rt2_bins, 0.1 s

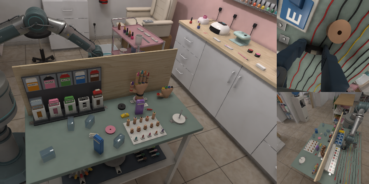R 691 -152 12, -1 6 -100, -4 100 6, 49. Base. Camera 214 -1207 878, 50 59 -63, 82 -57 12

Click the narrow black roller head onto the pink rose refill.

0 128 128 128 128 128 128 144 128 128 128
